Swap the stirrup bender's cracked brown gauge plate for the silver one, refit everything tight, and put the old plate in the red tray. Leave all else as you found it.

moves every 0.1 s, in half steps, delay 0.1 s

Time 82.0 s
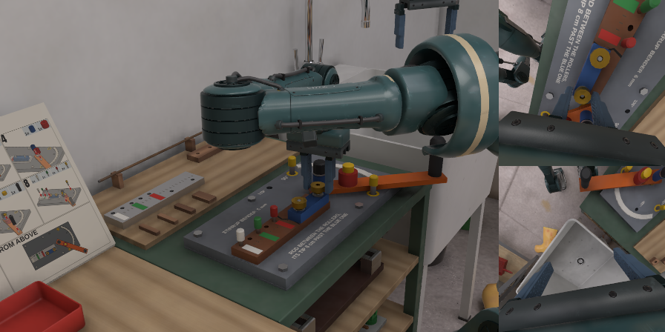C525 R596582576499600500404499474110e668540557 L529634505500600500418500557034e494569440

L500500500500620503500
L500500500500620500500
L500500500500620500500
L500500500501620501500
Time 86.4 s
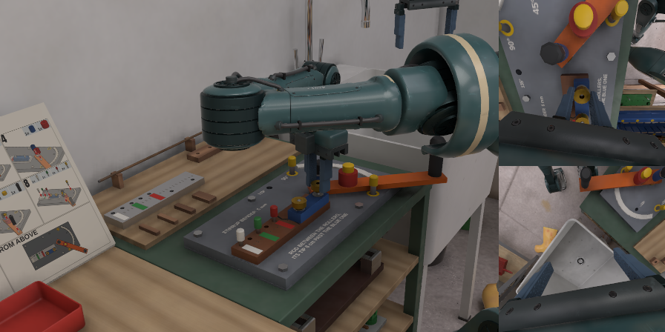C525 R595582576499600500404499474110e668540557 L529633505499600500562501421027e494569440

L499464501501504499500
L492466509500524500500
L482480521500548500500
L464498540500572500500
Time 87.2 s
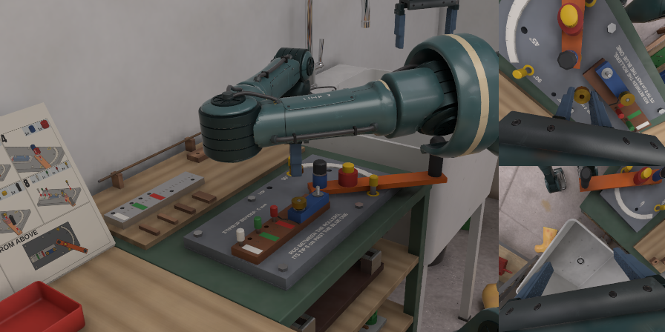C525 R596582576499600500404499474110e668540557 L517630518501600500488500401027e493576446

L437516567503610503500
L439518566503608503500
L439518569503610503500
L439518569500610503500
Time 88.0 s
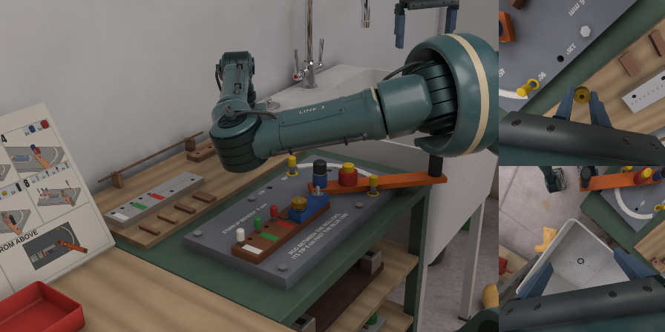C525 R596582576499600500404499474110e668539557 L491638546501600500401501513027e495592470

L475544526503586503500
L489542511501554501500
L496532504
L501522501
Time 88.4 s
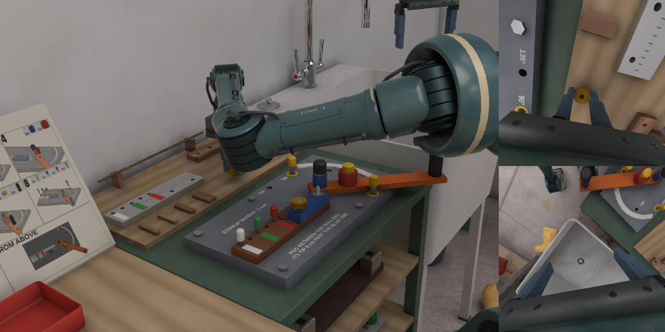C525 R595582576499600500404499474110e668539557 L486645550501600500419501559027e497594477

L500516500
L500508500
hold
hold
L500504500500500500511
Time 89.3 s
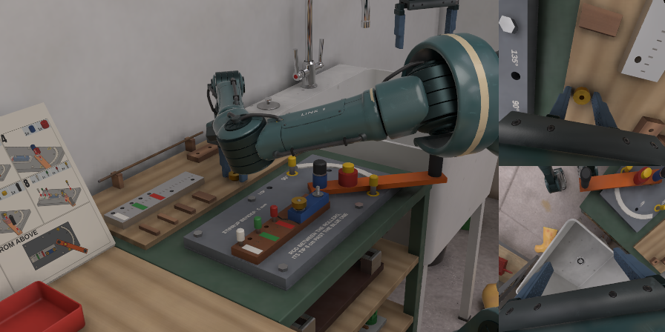C525 R595582576499600500404499474110e668539557 L486649550501600500420501560038e497596477

L499470499
L499446499501518501500
L500424500501550501500e490466502
L506414491500576500500
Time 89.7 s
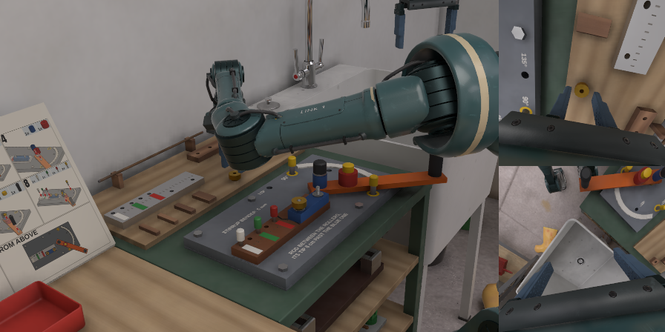C525 R595582576499600500404499474110e668539557 L486641550500600500426500567038e497594477

L511418474499590501500
L523440456499594501500
L534466436500590500500
L543488419500588500500
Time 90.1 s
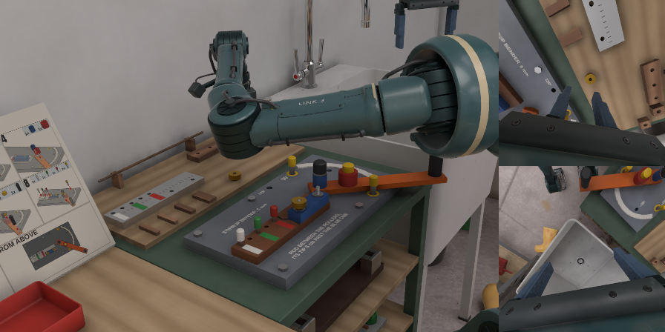C525 R596582576499600500404499474110e668540557 L490626544500600499482501598038e494587473

L550496406500592500500
L554498402500596500500
L555500400500598500500
L556500399500596500500
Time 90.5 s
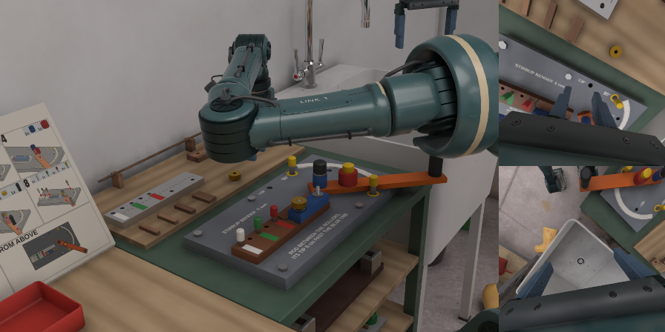C525 R595582576499600500404499474110e668540557 L501625525499600500548500588038e492580454

L555500397499596499500
L554500399499596499500
L552498406500594500500e537434413
L547500417500580500500e538450426
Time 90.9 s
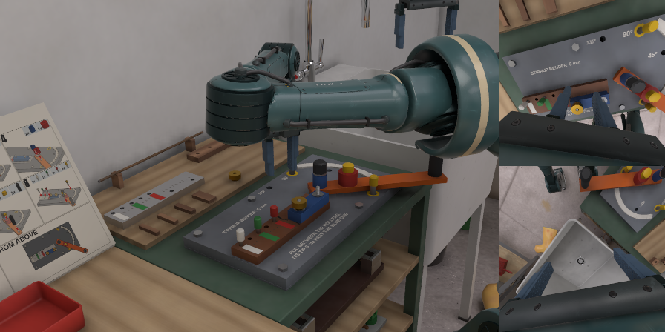C525 R596582576499600500404499474110e668540557 L512624504499600500593501536038e496565433

L536500437499560499500
L521500462499538499500
L507500484
hold
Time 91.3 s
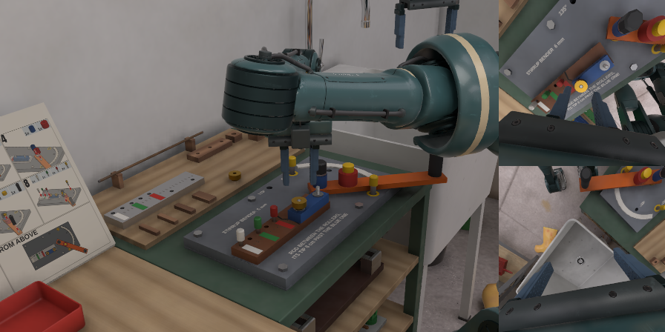C525 R596582576499600500404499474110e668539557 L519624492499600500600501498038e503556421

hold
L499528501500482500500
L499554499500468500500
L499558499499474499500
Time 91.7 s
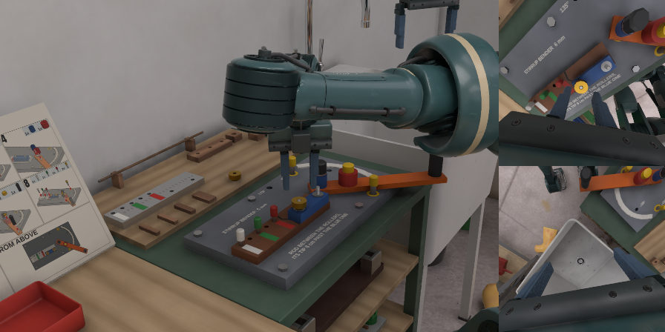C525 R596582576499600500404499474110e668539557 L519628492500600500600500506038e503556421

L500544500
L500524500
L500508500501500501462
hold
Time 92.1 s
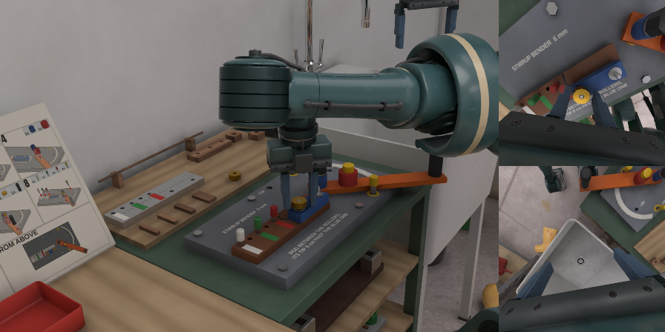C525 R596582576499600500404499474110e668539557 L519636492500600500599500514038e501557424

L500500500500500500500
hold
hold
hold
L501498501499452499500
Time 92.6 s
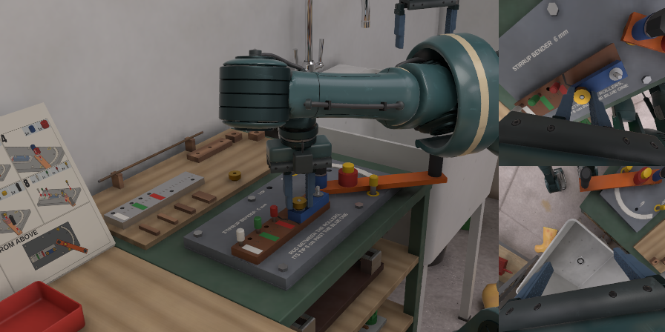C525 R595582576499600500404499474110e668539557 L519636492499600500599501514027e502557424

L501498501500404497500
L501498501500380497500
L500498500500382497500e501504496
L500498500500380497500
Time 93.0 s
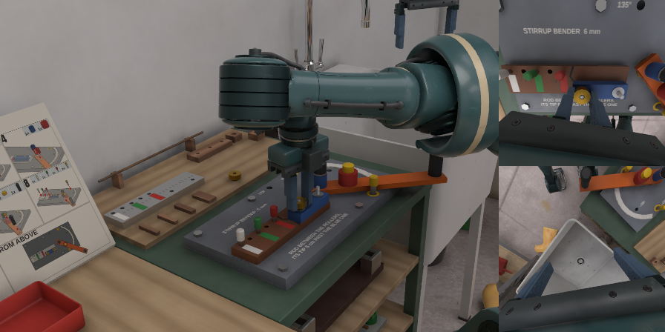C525 R596582576499600500404499474110e668539557 L519636492500600499569501572027e501556424

L500498500501382499500
L500498500500380500500
L500498500500380500500
L500498500501378499500e503504497
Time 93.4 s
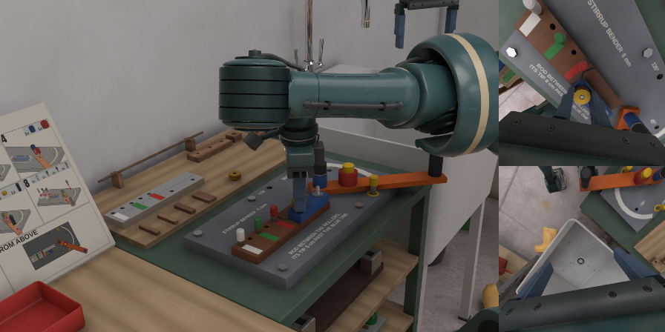C525 R595582576499600500404499474110e668539557 L519636492500600500490500600027e501557424

L500498500500380497500
L501498499500382497500
L501498499499380499500
L501498499499378499500
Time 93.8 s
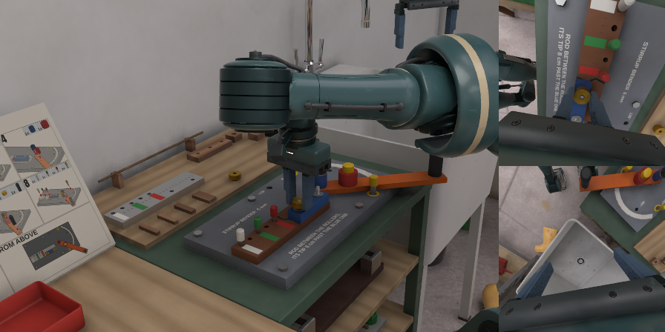C525 R595582576499600500404499474110e668540557 L519636492500600500417500556027e502557423

L501498499499382499500e500504497
L501498499500382497500
L501498499500380497500
L501498499500380497500
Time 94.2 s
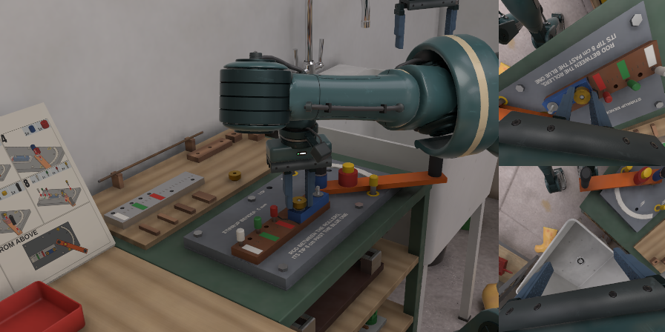C525 R595582576499600500404499474110e668540557 L519635492499600500404499473027e502557423

L501498499500380497500
L501498499500382497500e500504497
L501498499500380497500
L501498499501380496500
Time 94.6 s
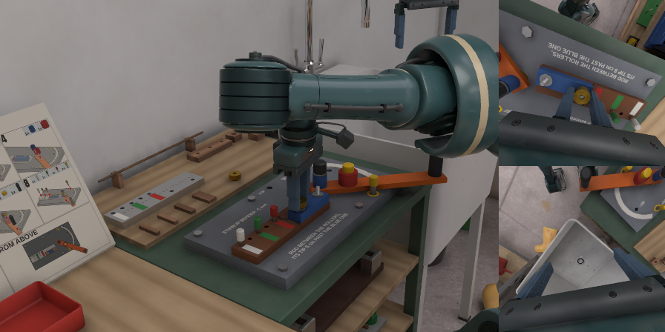C525 R595582576499600500404499474110e668540557 L518635492499600500459499409027e501557423

L503498500501380496500
L503498500501380499500e501504496
L503498500501388499500
L503498500501428499500
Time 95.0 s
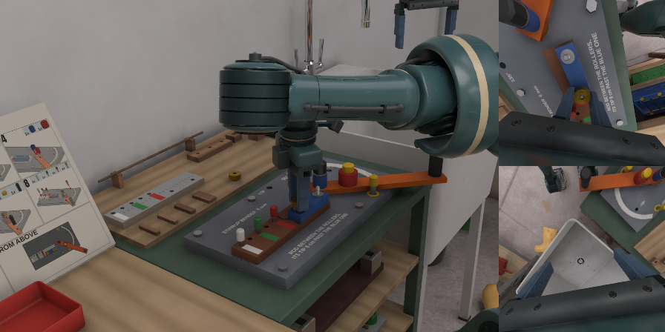C525 R595582576499600500404499474110e668540557 L518635492499600500543500410027e502558423

L503500500501472499510
L503500500501496499507
hold
L500498500500500500500
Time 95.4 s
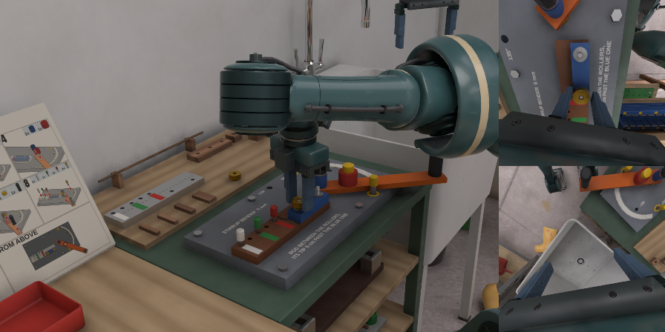C525 R596582576499600500404499474110e668540557 L519635492500600500562500421034e502558423

L500500500500508500500
L500500500500548500500
L500500500500592500500
L499500501501614501500
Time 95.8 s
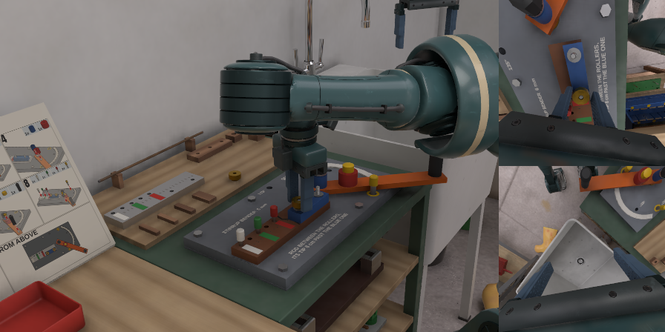C525 R596582576499600500404499474110e668540557 L519635492500600500542500409034e502558423

L499500501501620501500
L500500500500620500500e499504499
L500500500500620500500
L500500500501620501500
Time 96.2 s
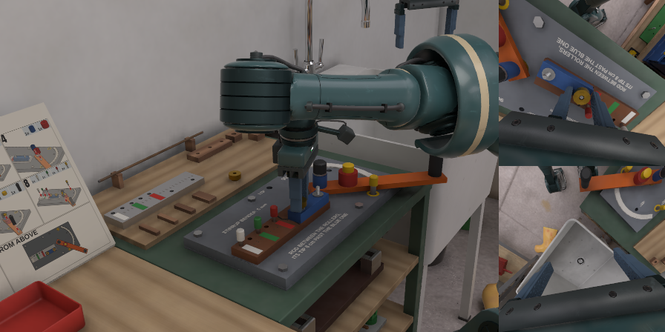C525 R596582576499600500404499474110e668540557 L519635492500600500457500410034e502557423

L500500500501618501500
L500500500499618501500
L500500500499618501500e497504500
L500500500500620500500
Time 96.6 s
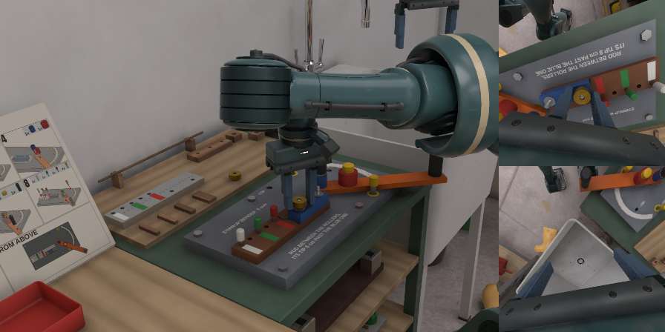C525 R596582576499600500404499474110e668540557 L519635492500600500403500474034e502557423

L500500500501620501500
L500500500501620501500
L500500500501620501500e501502501
L500500500500620500500
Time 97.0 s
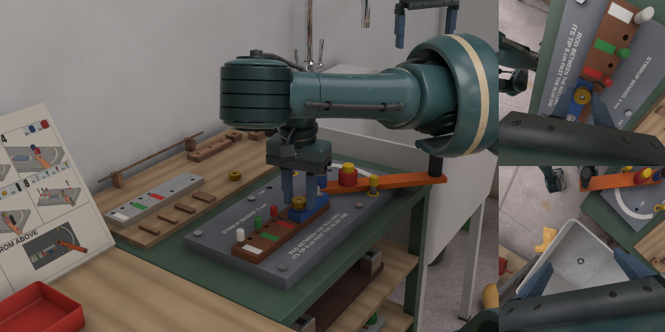C525 R596582576499600500404499474110e668540557 L519635492500600500418500557034e502557423

L500500500500618500500
L500500500501618501500
L500500500501620501500e500502500
L499500499501620501500
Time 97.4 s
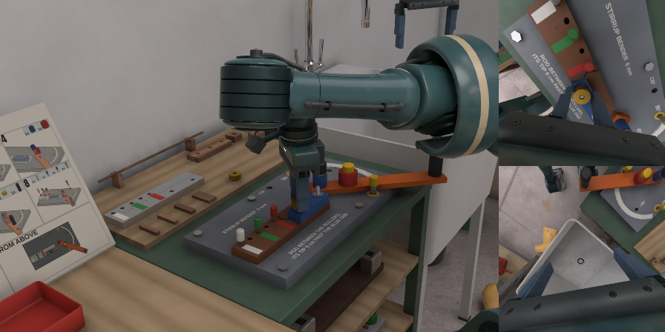C525 R596582576499600500404499474110e668540557 L519635492500600500491500600034e502557423

L500500500501620501500
L500500500500620503500
L500500500500620503500e499504501
L500500500500620500500
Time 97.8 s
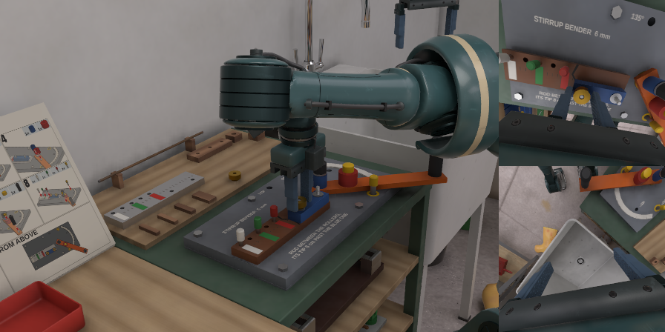C525 R596582576499600500404499474110e668540557 L519635492499600500571501571034e502557424

L500500500500612500500
L500500500500570500500
L500500500500526500466
hold
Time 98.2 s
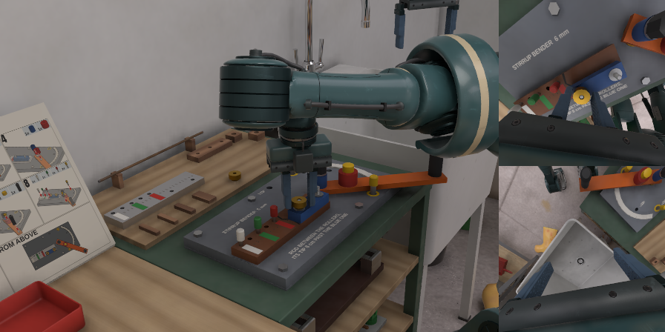C525 R596582576499600500404499474110e668540557 L519635492500600500599500515034e502557424

L500500500500500500500
hold
L500500500500492500500
L500500500500452500500
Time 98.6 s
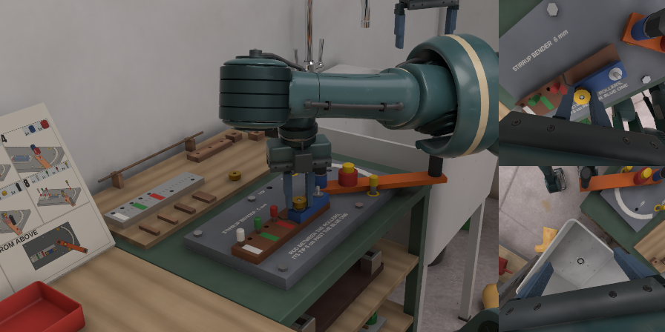C525 R595582576499600500404499474110e668540557 L519635492500600500599500514027e502557424

L500500500500408500500
L500500500500384500500e499504496
L500500500500380497500
L500500500500382497500
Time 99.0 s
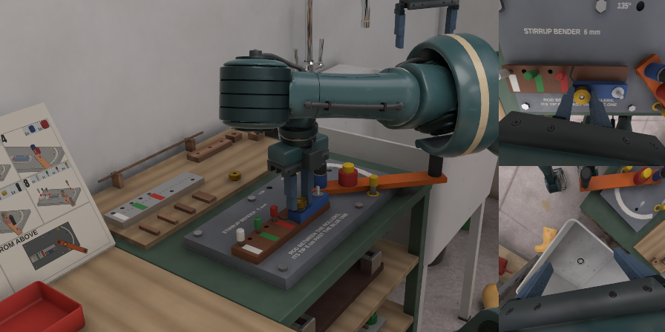C525 R596582576499600500404499474110e668539557 L519635492500600500569501573027e502557424

L500500500500382497500
L500500500499380499500
L500500500499380499500e500504497
L500500500500380500500
